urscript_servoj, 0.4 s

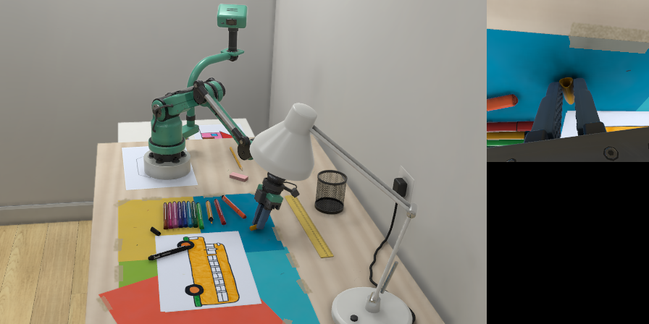R joints 9 63 123 -18 97 109, 412 -120 19, -16 -29 -94, 87 -49 0, 12. Camera 1126 -1317 870, -49 76 -44, 83 56 4
servoj([0.1530, 1.0961, 2.1396, -0.3215, 1.6864, 1.9083])
rq_move(215)

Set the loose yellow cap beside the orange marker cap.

servoj([0.3719, 0.9171, 2.1930, 0.1806, 1.5486, 1.7059])
rq_move(223)
